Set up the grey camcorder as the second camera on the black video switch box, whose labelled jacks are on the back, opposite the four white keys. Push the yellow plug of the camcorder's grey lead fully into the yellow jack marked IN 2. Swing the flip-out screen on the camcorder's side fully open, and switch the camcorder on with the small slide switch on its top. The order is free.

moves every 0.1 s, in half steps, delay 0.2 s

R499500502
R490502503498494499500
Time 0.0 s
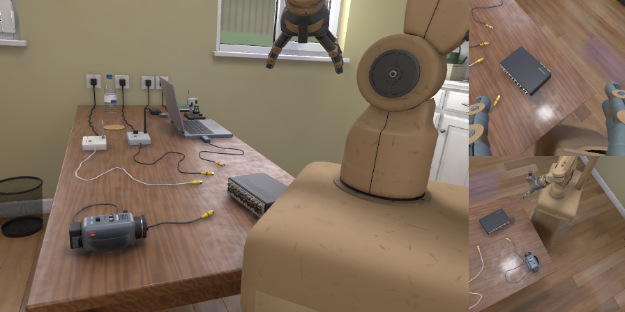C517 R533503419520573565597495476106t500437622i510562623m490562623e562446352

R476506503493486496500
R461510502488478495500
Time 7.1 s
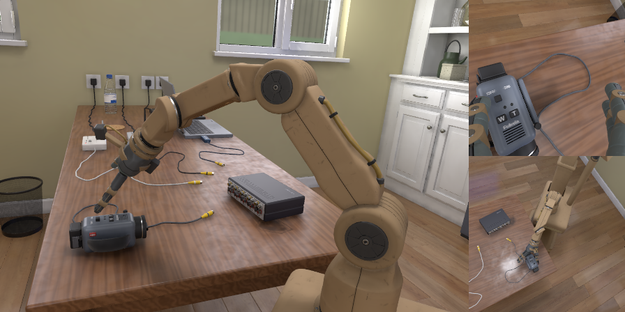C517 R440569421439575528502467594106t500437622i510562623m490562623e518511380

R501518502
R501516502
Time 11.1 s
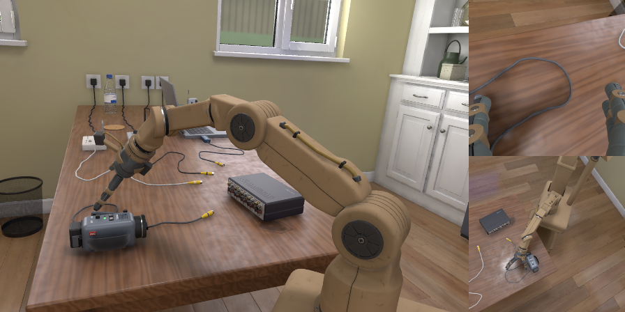C517 R433577438439574528502467594106t500437622i510562623m490562623e510527391

R500486479
R499498475t500499500
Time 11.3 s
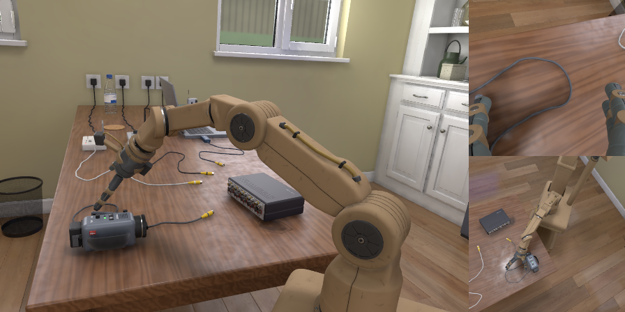C517 R433577438439574528502467594106t500437622i510562623m490562623e510526390

R500514477
R502520499
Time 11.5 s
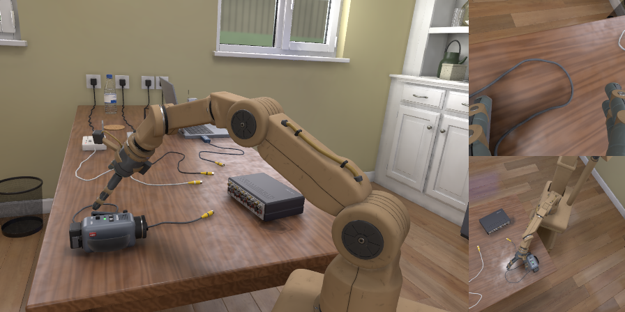C517 R433576435439574528502467594106t500437622i510562623m490562623e511524389

R503518524
R505512540
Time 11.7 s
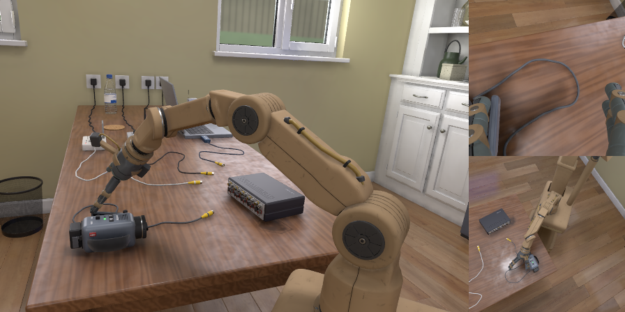C517 R433578433439574528502466594106t500436622i510562623m490562623e511524388

R510504545t500501500
R518500543
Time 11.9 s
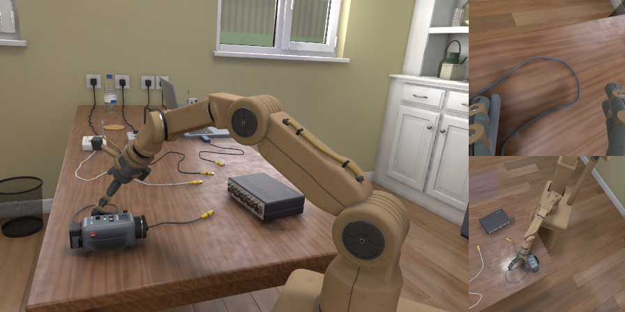C517 R433579436439574528502467594106t500435622i510562623m490562623e510527391

R521500538
R521500530
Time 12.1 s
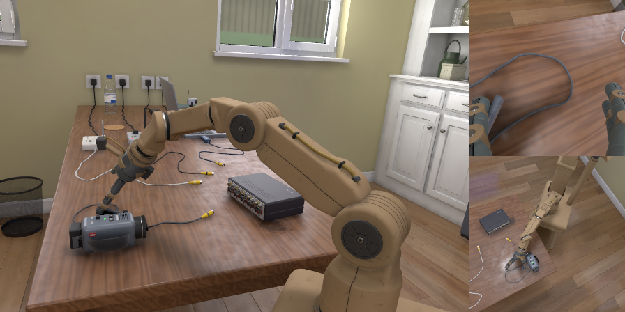C517 R435580441439575528502467594106t500436622i510562623m490562623e511529393

R520500521
R519500516t500501501
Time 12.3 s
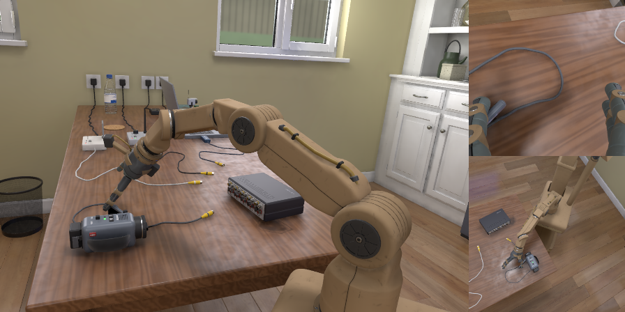C517 R437580445439574528502467594106t500436622i510562623m490562623e512529395

R516500512
R508500508
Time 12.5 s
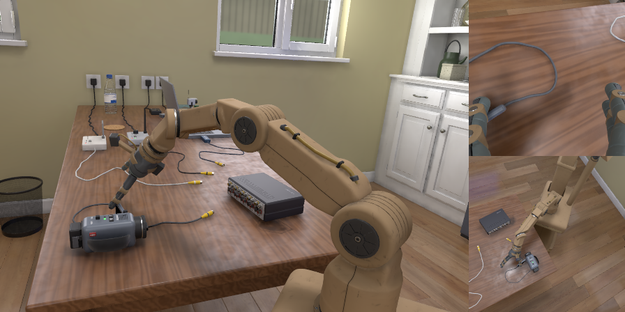C517 R439580447439574528502467594106t500436622i510562623m490562623e513529396

hold
hold
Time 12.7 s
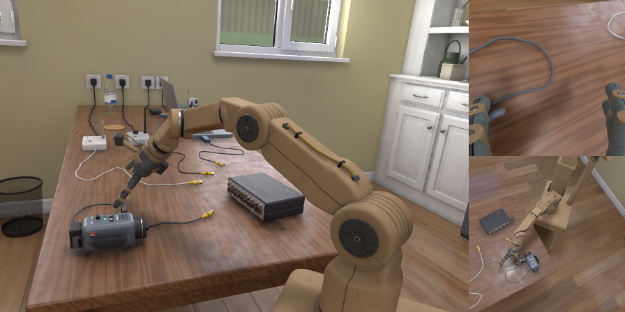C517 R441580448439574528502467594106t500436622i510562623m490562623e514528396

hold
hold
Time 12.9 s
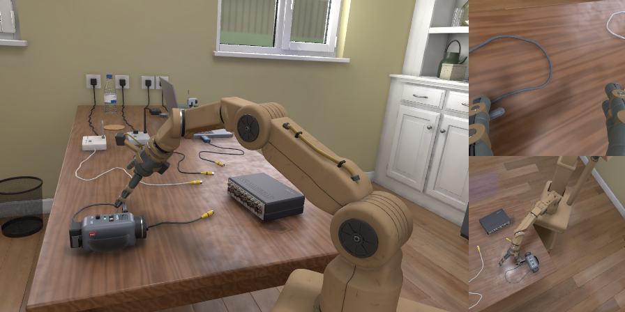C517 R441580448439574528502467594106t500436622i510562623m490562623e513529396

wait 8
R496474499t500506500i500495500m500495500
R493454496501498498500t500511500i500489500m500489500
